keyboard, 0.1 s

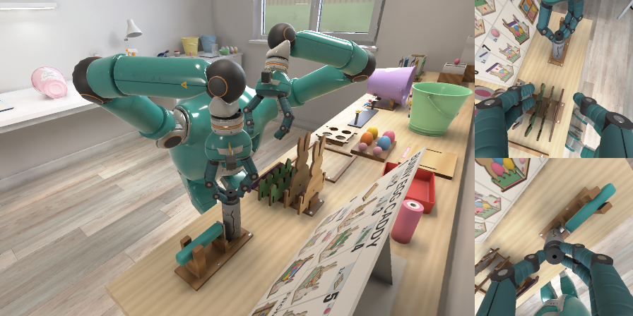R -22 342 445, 1 100 0, -99 1 -14, 19, tips 0 -19 145, 12 17 147, -12 18 147. L 63 272 604, -20 86 -46, -90 3 44, 59, tips 0 39 145, 12 -37 146, -12 -37 146. Base. Camera 1261, -1 50 87, 100 3 0

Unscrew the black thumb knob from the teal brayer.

R> q10 x15 thumb 0 1 0 index 0 -2 -1 middle 0 -1 -1
